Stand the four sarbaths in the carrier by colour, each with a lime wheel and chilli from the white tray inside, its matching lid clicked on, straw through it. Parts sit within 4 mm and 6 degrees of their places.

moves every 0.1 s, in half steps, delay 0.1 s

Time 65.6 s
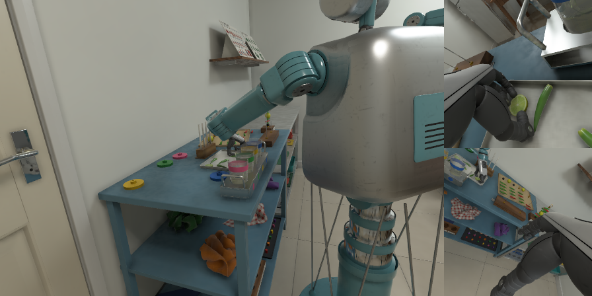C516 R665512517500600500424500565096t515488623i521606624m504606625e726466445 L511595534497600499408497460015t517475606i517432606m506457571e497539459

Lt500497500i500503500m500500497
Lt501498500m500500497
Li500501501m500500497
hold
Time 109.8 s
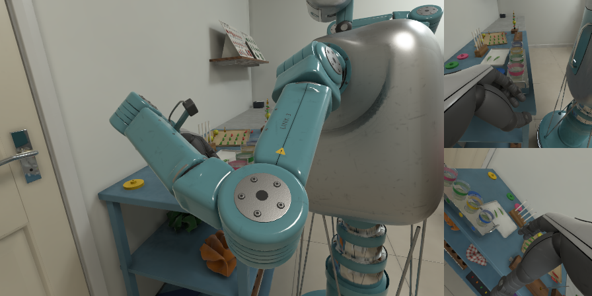C516 R590512516500600500402500518096t515488623i521606624m504606625e679466484 L491551384560580499501498400020t515471624i521435625m504435625e505538310

L505516606500490514500
L505518601500488514500
L504516593500488514500
L504516586499490512500
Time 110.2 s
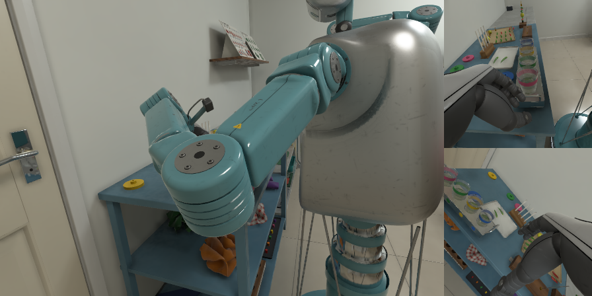C516 R590512516500600500402500518096t515488623i521606624m504606625e679466483 L492554406551586501508496400020t515471624i521435625m504435625e490528316

L503516587499490512500
L505518598500488514500
L506518607497488518500
L505516608497488518500
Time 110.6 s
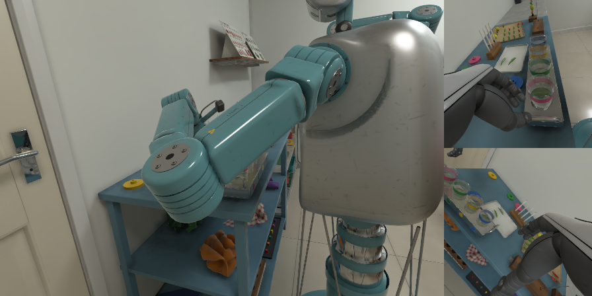C516 R590512515500600500402500518096t515488623i521606624m504606625e679466483 L493558425543590503516496401020t515471624i521435625m504435625e481536332

L505516608497488518500
L506520607497488518500
L506520607497488518500
L505520608497488518500
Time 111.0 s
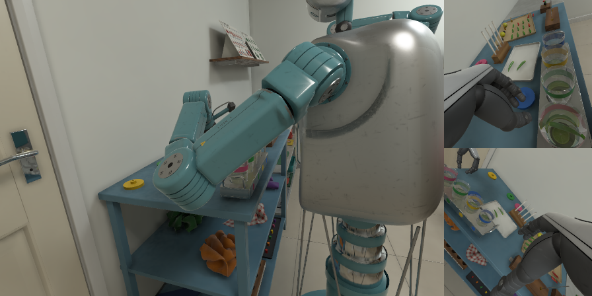C516 R590512516500600500402500518096t515488623i521606624m504606625e679466483 L493562449531595503525495403020t515471624i521435625m504435625e477545358

L505520608497488518500
L506520607499488516500
L505520606499490516500
L505524606497490515500
